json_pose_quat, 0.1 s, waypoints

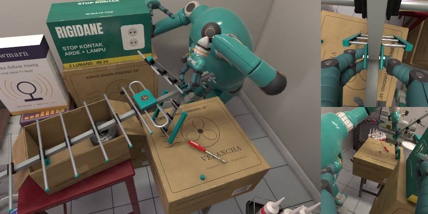R 331 -60 364, -25 93 -27, 91 32 26, 126, tips 0 -75 146, 12 74 147, -12 74 147. L 358 432 280, 43 19 -88, 27 -96 -8, 20, tips 0 18 144, 12 -19 146, -12 -20 146. Camera 611 1052 865, -16 -66 -73, -97 24 0
{"right": {"position": [0.331, -0.060, 0.364], "rotation": [0.426, -0.396, -0.691, -0.429], "gripper": 0.126, "thumb": [0.000, -0.075, 0.146], "index": [0.012, 0.074, 0.147], "middle": [-0.012, 0.074, 0.147]}, "left": {"position": [0.358, 0.432, 0.280], "rotation": [0.069, -0.962, -0.122, -0.234], "gripper": 0.020, "thumb": [0.000, 0.018, 0.144], "index": [0.012, -0.019, 0.146], "middle": [-0.012, -0.020, 0.146]}}

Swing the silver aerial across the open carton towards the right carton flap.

{"right": {"position": [0.330, -0.061, 0.364], "rotation": [0.426, -0.395, -0.691, -0.430]}, "left": {"position": [0.357, 0.403, 0.274], "rotation": [0.072, -0.957, -0.148, -0.240], "gripper": 0.006, "thumb": [0.000, -0.010, 0.130], "index": [0.012, 0.005, 0.136], "middle": [-0.012, 0.005, 0.135]}}
